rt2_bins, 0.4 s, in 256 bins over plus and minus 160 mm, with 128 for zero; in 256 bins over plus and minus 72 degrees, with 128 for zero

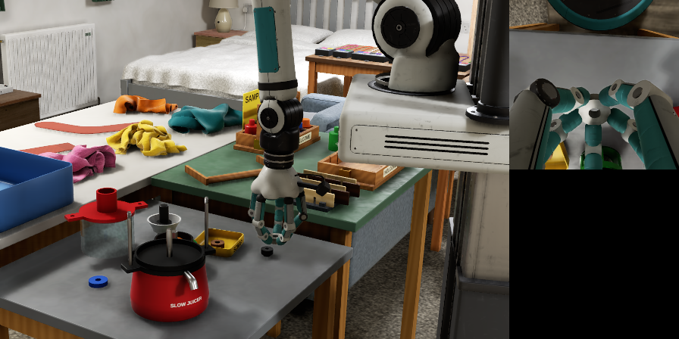R 300 -120 117, 0 0 -100, 94 33 0, 25, tips 0 -21 146, 20 -6 146, 12 17 146, -13 16 146, -19 -6 146. Base. Camera 100 1291 712, 16 -94 -31, -98 -18 3

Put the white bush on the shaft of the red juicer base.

0 162 151 191 128 128 190 238 128 128 128 128 127 128 128 128 128 129 129 128 128 128 128 128 128 128
